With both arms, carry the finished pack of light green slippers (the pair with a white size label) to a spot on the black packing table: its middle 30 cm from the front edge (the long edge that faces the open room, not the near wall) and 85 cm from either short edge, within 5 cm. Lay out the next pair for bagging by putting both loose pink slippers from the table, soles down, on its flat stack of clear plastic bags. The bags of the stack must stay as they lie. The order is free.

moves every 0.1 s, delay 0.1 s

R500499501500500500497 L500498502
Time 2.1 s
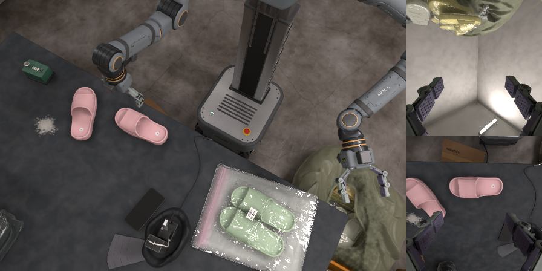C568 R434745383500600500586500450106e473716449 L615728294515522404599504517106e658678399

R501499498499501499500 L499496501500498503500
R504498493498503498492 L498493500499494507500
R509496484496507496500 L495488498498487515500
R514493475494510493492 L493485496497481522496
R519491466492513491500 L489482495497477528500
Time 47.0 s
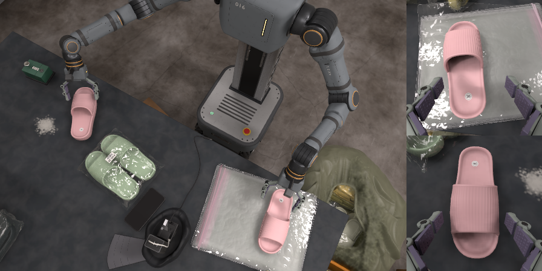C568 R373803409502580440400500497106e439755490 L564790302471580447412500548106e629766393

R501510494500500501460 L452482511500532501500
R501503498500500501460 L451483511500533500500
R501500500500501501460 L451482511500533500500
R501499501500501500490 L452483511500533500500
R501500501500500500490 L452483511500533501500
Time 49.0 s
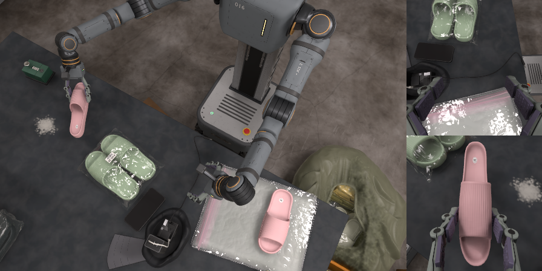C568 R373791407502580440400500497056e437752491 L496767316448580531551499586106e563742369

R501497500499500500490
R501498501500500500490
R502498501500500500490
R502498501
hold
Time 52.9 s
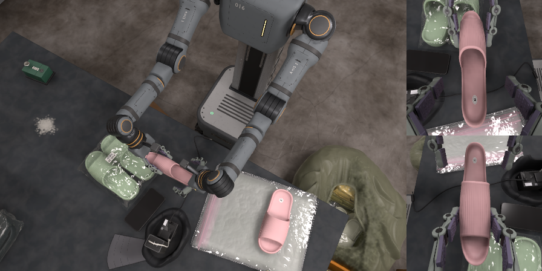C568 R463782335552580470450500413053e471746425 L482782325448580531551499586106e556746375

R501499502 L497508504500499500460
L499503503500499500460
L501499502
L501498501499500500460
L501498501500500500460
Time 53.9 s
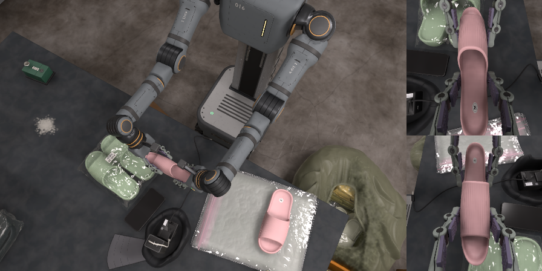C568 R463782336552580470450500413051e471747425 L481784325448580531550499587048e556747376

hold
L501499502500501500490
hold
hold
hold
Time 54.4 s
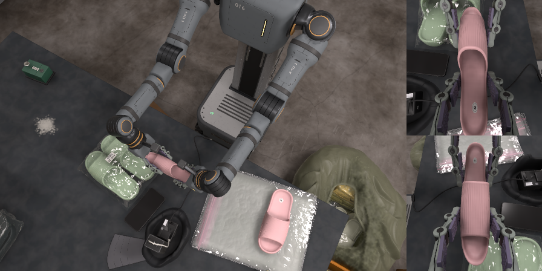C568 R463782336552580470450501414050e471746425 L481784325448580531550499587047e556746376

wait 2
R501499501499500500540
R501499501499500500540
R500499501500500500540
R500498502500500500540
R500499502500500500540
R501499502500500500533
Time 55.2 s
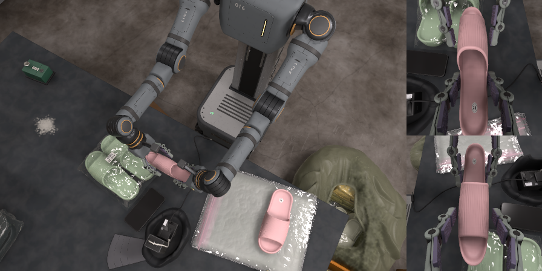C568 R463782335552580470450500414079e471746425 L481784325448580531551499586049e555746376

hold
hold
hold
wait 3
R499497503 L504498500
R494495506 L509498497
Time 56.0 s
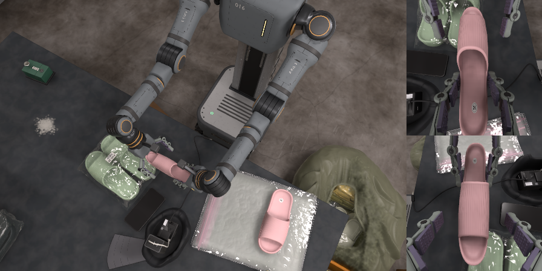C568 R463782335552580470450501414106e471746425 L481784325448580531551499586049e555746376

R486490511 L519498492500498500500
R477485517500502500500 L530497486500496500500
R470482525499505500500 L536496484500490500500
R468481534500511500500 L538494485500483500500
R469482542500516500500 L535494490500475500500
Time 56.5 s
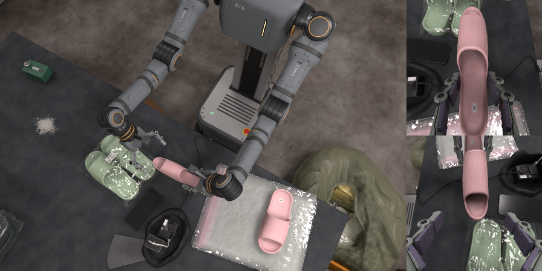C568 R453777342550580467445500416106e466750430 L492783319446580526542499591049e563752375

R471483547500521500500 L530494494500471500500
R472484550500523500500 L526496496500468500500
R472485550500525500500 L524498496500468500500
R473486549500525499500 L523499496500467500500
R473486548500524499500 L524499496500467500500
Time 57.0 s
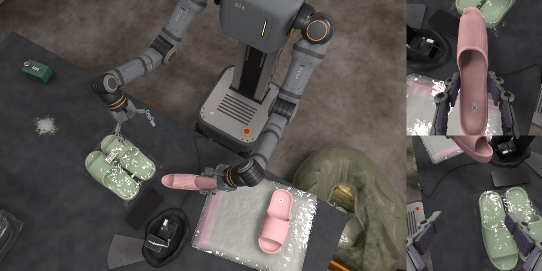C568 R441770362536580452421499439106e459764450 L504782317440580499497500600049e574767384

R478488542501520499500 L524499496500467500500
R483490532501516500500 L524499495500467500500
R490494520501510500500 L526501495500467500500
R495497510500505500500 L529504494500467500500
L533507494500467500500
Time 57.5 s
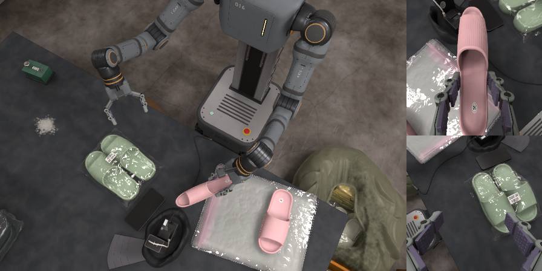C568 R433766375525580446409500458106e451766465 L514783315448580470451500587049e581776393

L536510493500467500500
L538512493500467500500
L540513494500467500500
L539515493500468500500
L538517492500470499500
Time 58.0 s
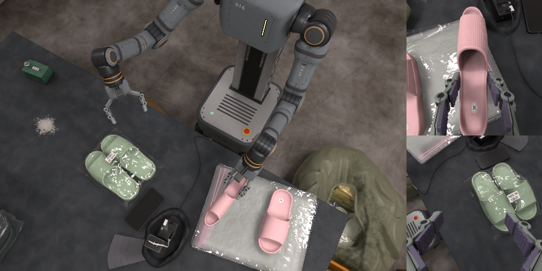C568 R433767375525580445409500458106e451766466 L530788312467580450416499554049e586781401

L532522490500475499500
L524528489500483499500
L515531489500490500500
L508529491
L503522495
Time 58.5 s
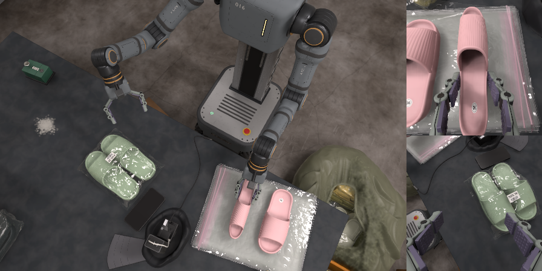C568 R433767375525580445409500458106e451766466 L539799307481580443405500531049e590782404

L501514499
L500507500500500500540
L500503501500500500540
R501499501 L500500500500500500540
L500499501499500500540
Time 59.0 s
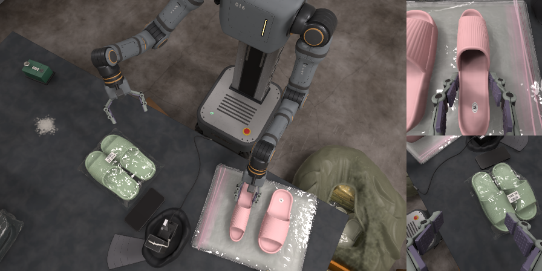C568 R433767375525580445409500458106e451766466 L539803307481580443405500531064e590783405

L501499501500500500540
L501499501500500500529
hold
hold
hold
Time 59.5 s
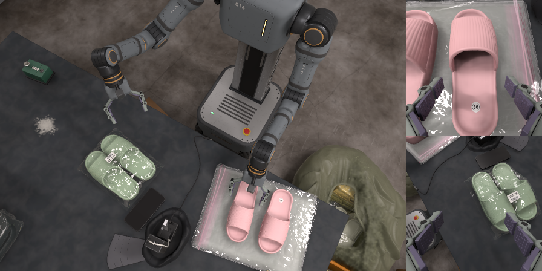C568 R433767375525580445409500458106e451766466 L540803307481580443405500531106e590783405

hold
L501496501
L501492503
L503483507
L504473512
L506461516
L507451519
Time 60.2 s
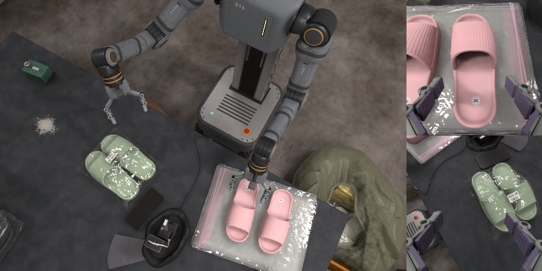C568 R433767375525580445409500458106e451766466 L541796310481580443405500531106e591783405

L508444521
L508440522
L508446520
L506458516
L505474510
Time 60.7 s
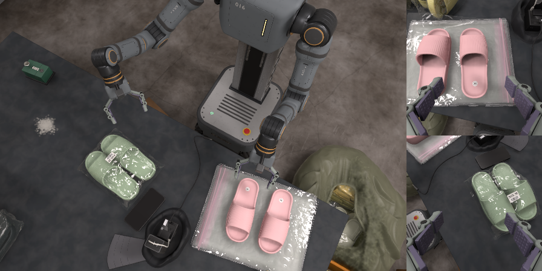C568 R433767375525580445409500458106e451766466 L543773318481580443405500531106e590781401

L503486505
hold
hold
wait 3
R500499501 L500500501
L499500500
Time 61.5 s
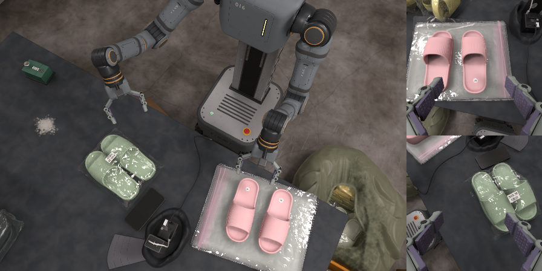C568 R433767375525580445409500458106e451766466 L544770319481580443405500531106e589780399

hold
R500499501 L500499500
hold
hold
hold
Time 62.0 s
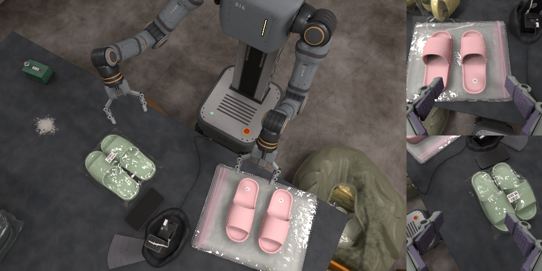C568 R433767375525580445409500458106e451766466 L543770319481580443405500531106e589780400

L501499501
hold
hold
R501499501
hold
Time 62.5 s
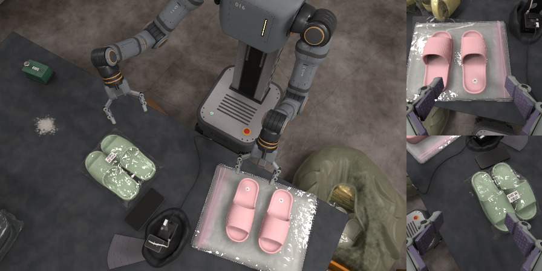C568 R433767375525580445409500458106e451766466 L543770319481580443405500531106e589780400

done
